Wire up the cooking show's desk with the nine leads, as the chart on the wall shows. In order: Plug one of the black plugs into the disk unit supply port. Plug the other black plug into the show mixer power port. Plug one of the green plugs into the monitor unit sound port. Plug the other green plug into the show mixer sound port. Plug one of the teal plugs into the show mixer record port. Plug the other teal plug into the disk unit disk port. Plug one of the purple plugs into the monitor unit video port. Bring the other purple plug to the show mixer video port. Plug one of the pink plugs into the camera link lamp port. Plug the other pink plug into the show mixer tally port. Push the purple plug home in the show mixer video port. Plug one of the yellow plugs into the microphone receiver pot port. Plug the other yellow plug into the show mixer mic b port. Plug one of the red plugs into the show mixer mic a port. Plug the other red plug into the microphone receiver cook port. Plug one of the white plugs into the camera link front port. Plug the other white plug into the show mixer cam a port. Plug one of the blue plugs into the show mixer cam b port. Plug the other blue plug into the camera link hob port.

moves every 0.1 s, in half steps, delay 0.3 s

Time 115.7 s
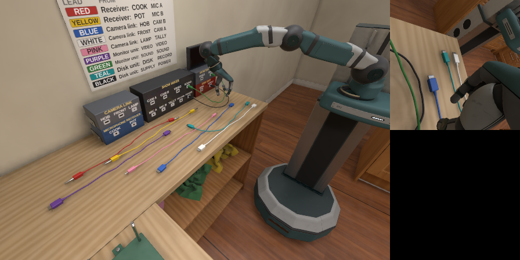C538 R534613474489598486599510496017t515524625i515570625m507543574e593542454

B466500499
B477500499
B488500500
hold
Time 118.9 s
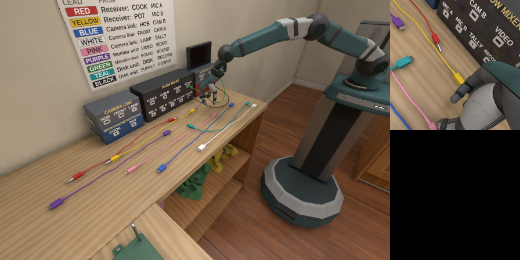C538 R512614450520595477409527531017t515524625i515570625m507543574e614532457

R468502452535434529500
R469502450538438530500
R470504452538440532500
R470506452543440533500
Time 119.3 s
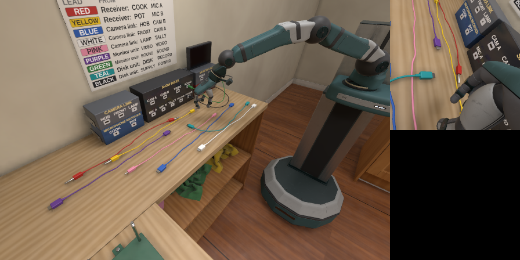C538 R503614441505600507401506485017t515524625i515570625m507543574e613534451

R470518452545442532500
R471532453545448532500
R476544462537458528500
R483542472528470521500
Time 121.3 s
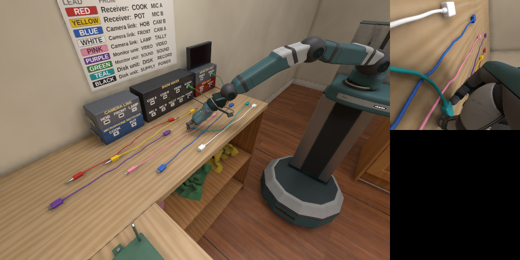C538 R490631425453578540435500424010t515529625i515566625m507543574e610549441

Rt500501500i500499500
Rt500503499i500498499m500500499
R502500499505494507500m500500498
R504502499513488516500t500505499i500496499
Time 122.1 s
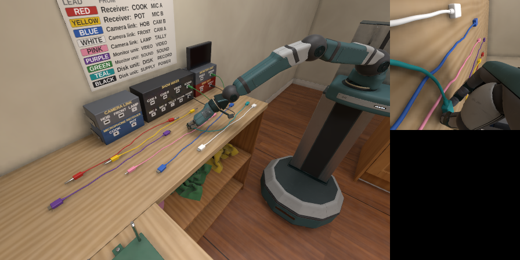C538 R490631425444572542439499420004t515534625i515563625m507543572e610548441

hold
R500502500501498504500
R500500500501500502500
hold
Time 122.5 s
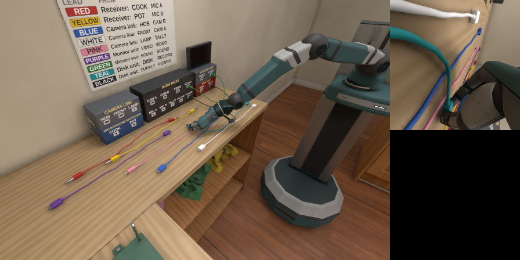C538 R490632425429555544448500415003t515534625i515563626m507543571e610546440

Rt501505499i501494499m500500499
Rt501509497i501490497m500500498
R500496500t501513496i502487496m500500497
R501474502i502487496m500500497
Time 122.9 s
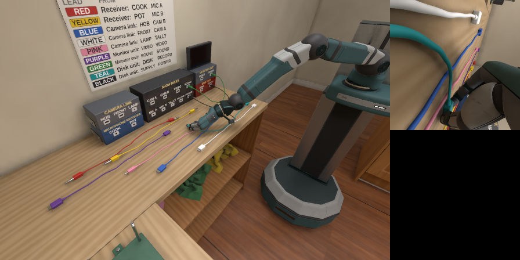C538 R490632425428554544448500415003t515534625i515562625m507543571e610547440

R501444502m500500497
R500414506m500500497
R498398512m500500497
R496394529499504498500
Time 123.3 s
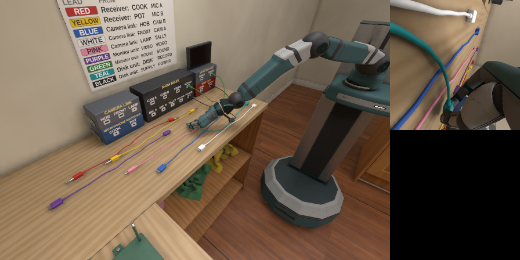C538 R490628425428554544448500415002t515535625i515561625m507544568e611545440

R494406552499508498500m500501498
R492436578499512498500
R488468601499514498500
R487492610499516498500
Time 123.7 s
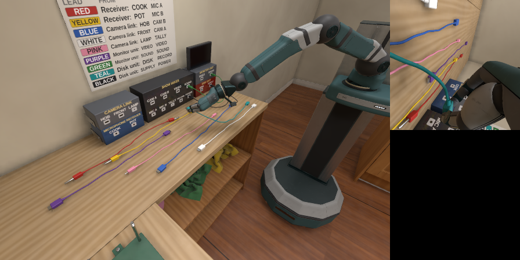C538 R490607429429554545446500416002t515535625i515561625m507544565e615532442

R488506612500516500500
R489536599500514500500
R491566581499512498500
R492594555501508497500
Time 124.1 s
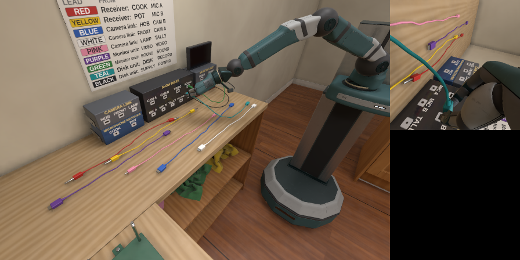C538 R488601450435556552437500422003t515535625i515562625m507545564e617527450

R490602534
R481576529501504502500
R473538530
R480512521500502500500
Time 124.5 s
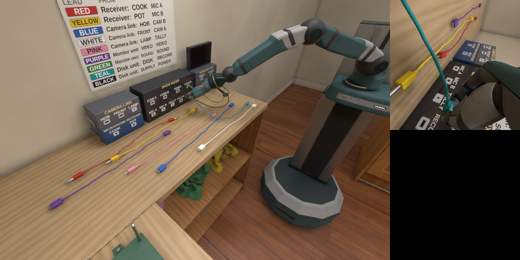C538 R486616466440556557432501427003t515535625i515562625m507545564e612536456

R494504507
hold
hold
hold
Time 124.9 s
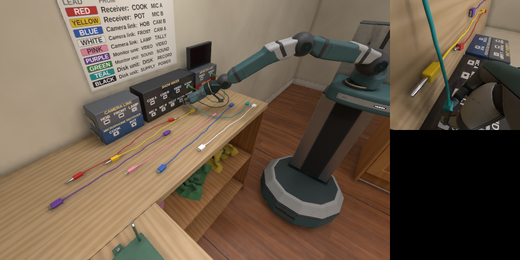C538 R482624471441556558430501429003t515535625i515562625m507545564e609548459

hold
R495502504497502503500
R491502510496504506500
R491502510
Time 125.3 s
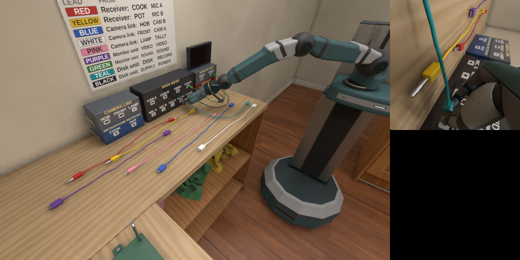C538 R482624470441556558430501429003t515535625i515562626m507545564e608549459

R495500504501500502500
R499500503
R497500503
R495500504
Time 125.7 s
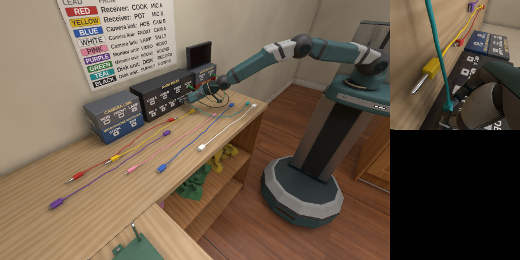C538 R480625472441556558429498430003t515535625i515562626m507545564e608551459

R495500504
R497500503504500505500
R497500503507498508500
R497500503505498507500
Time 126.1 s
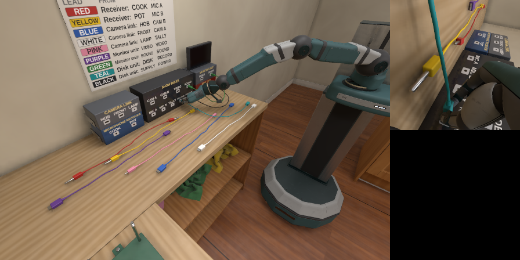C538 R480625473441555559429498430003t515535625i515562626m507545564e608552460

hold
R499500503
hold
hold
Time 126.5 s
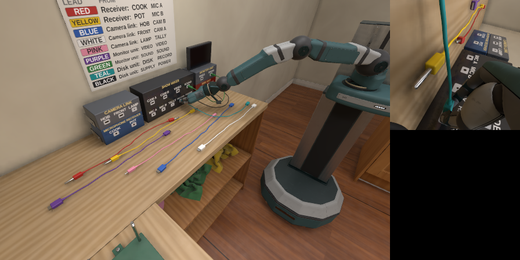C538 R479625473438551560430498429003t516535625i515561625m507545564e608552460

hold
R496500506t502516495i503485495
R493500509t503526489i505475489
R491498510500502500500t503531485i506469485
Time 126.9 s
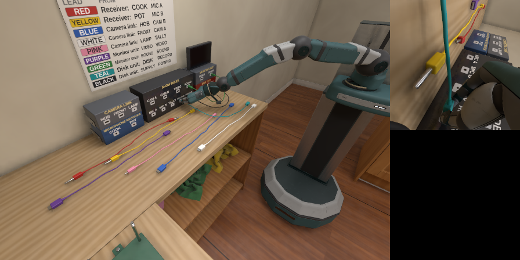C538 R479625473438551560430497429003t516535625i515561625m507545564e608553460

R492498512
R491498514t502531485
R490500517
R488504520
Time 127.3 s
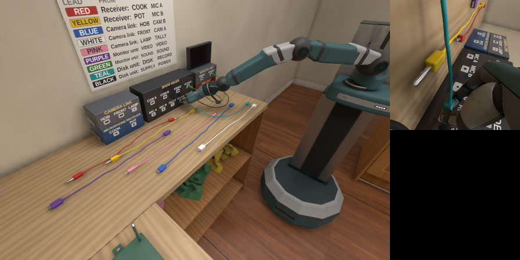C538 R479625474438551560429498429001t517536624i515561625m507545564e608554460

R485504521
R485504517
hold
R489502511
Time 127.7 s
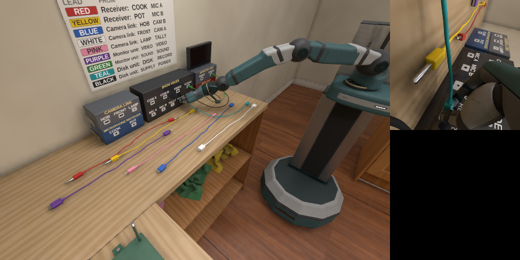C538 R478625475439551560429498429001t517536624i515561625m507545564e607555460

R489500511
R496500506
R501500502
R501500502
R501500502500500500500
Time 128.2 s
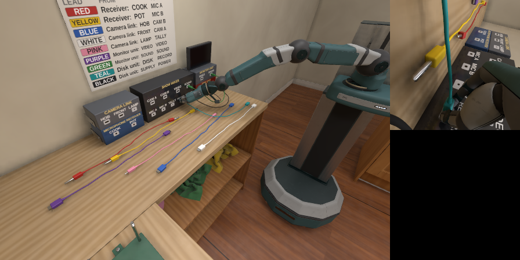C538 R477625475439551560429498430002t517536624i516561625m507545564e607556461

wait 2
Rt502517494i503484494
Rt500501500i500499500
Rt500498500i500502500
Rt500496500i500504500
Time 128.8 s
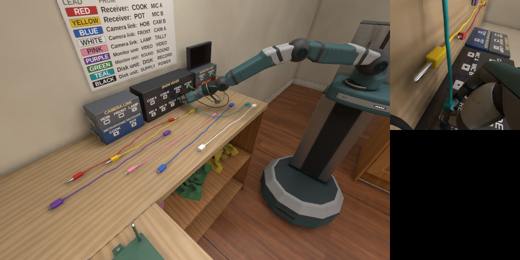C538 R478625475438551560429498429002t516535624i515561625m507545564e607555460

Rt500491500i500507500m500500502
R500500500t499492500m500499505
Rt499495500i500502500m499500506
Ri500499500m499500506
R510492492m500500505
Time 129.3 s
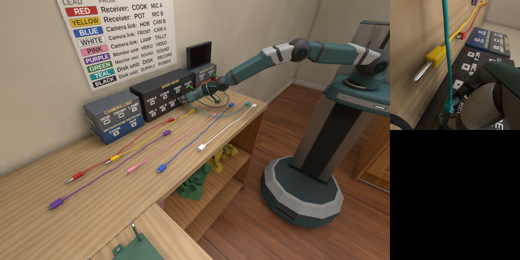C538 R478625475438551560429498429010t516530625i515566626m507545564e607555460

R525480477500496500500m500499504
R539464463500494500500t500501500m500500502
R549446455500494500500m500500501
R549430455500494500500m500500501
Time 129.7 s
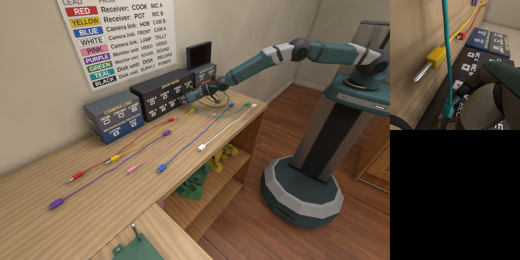C538 R478624474438551560429498429015t515525625i515568626m506544571e608553460

R544416463500494500500
R533418474
R523436482499498498500
R513460490
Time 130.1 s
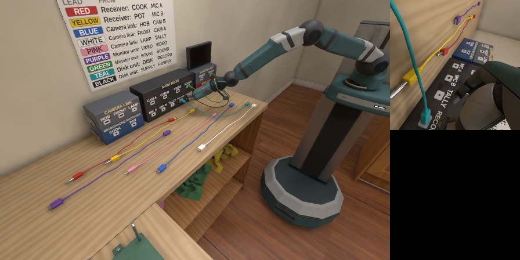C538 R488613465435550557432497426014t516526624i515568626m506543574e613535457

R504482494
hold
hold
hold
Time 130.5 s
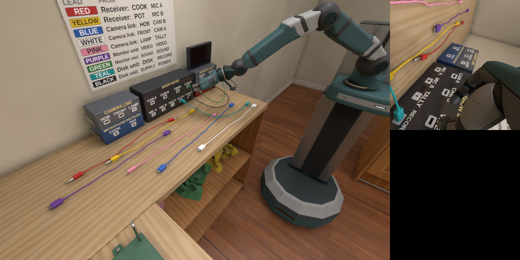C538 R493600461434551556434497425014t516526624i515568626m506543574e619522455

hold
hold
R501500502
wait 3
B496500500
